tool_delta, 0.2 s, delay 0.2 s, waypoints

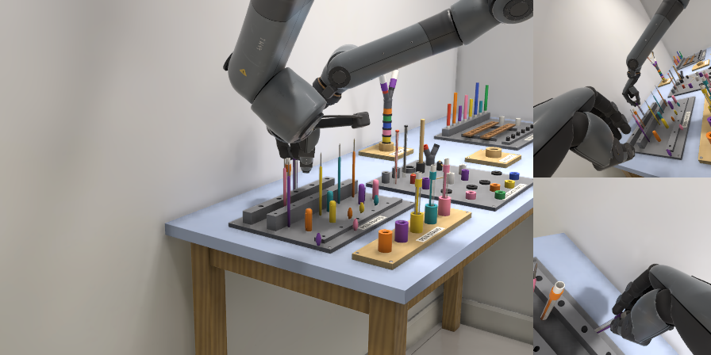R 56 387 1521, -1 100 0, -91 -1 42, 5, tips 17 36 124, 24 57 125, 6 57 125, -13 41 62. L 55 284 1094, 10 86 50, 8 50 -86, 14, tips 17 -32 124, 25 -62 124, 6 -62 125, -14 -63 121. Camera 491, 0 28 96, 100 1 0

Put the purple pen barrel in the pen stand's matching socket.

R501500476501500500495t501506498i500499500m500496498r500501499 L500500500500500499499t500500499i500500501m500500500r500500500
